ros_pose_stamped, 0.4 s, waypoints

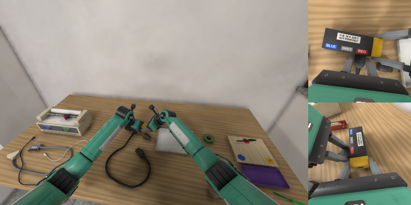R 759 108 837, 25 68 -69, 94 -35 0, 55. L 732 168 833, 35 -13 -93, -36 -93 0, 39. Camera 143 7 1476, 81 5 -58, 7 -100 0
right_pose: {position: {x: 0.7591, y: 0.1077, z: 0.8373}, orientation: {x: -0.755, y: -0.525, z: -0.323, w: 0.222}}
right_gripper: {position: 0.0546}
left_pose: {position: {x: 0.7316, y: 0.1676, z: 0.8327}, orientation: {x: 0.965, y: -0.177, z: 0.188, w: 0.033}}
left_gripper: {position: 0.0388}

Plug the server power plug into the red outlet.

right_pose: {position: {x: 0.7591, y: 0.1078, z: 0.8384}, orientation: {x: -0.755, y: -0.525, z: -0.323, w: 0.222}}
right_gripper: {position: 0.0678}
left_pose: {position: {x: 0.7175, y: 0.1728, z: 0.8721}, orientation: {x: 0.965, y: -0.178, z: 0.187, w: 0.034}}
left_gripper: {position: 0.0454}
